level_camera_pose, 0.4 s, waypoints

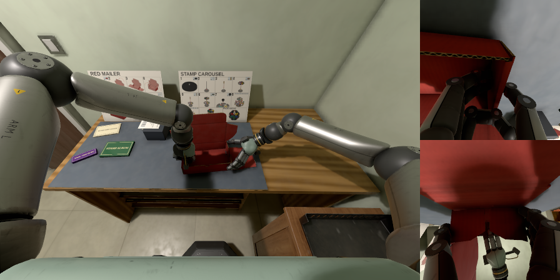R 91 563 404, -78 63 -7, 12 3 -99, 126, tips 0 -81 142, 23 59 146, 0 69 146, -23 77 144. L -123 570 393, -11 97 22, -99 -9 -13, 5, tips 0 18 145, 23 -4 142, 0 -4 141, -23 23 84. Base. Head 0 48. Camera 612, 0 74 67, 100 0 0
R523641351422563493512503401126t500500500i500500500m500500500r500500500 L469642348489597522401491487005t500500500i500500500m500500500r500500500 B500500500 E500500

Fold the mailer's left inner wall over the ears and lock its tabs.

R522641351422562493513504401116t500514505i500484501m500493503 L468643347489597520401491487000t500499499i500504499m500504499r500496511 E498501
